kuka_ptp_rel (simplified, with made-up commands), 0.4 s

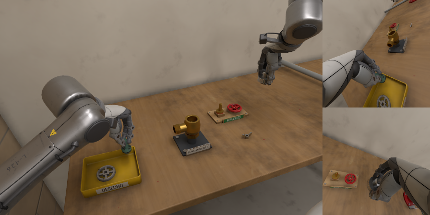R joints 127 76 -109 111 -94 75 -97, 568 -253 189, 0 0 -100, 91 -42 0, 42, tips 14 20 134, 25 78 135, 7 79 135, -11 46 60. L joints 37 78 -12 139 87 -76 27, 502 271 120, 0 -1 -100, -77 64 -1, 1, tips 17 -42 134, 26 -59 135, 6 -60 135, -11 -47 61. Torso joints 547. Base. Camera 57 262 510, 81 -20 -55, -29 -96 -7

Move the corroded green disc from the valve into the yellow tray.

R: GRIP(27.1)
L: PTP_REL {A1 -3.85, A2 1.63, A3 2.04, A4 -0.51, A5 0.52, A6 1.77, A7 -2.71}
L: GRIP(0.0)
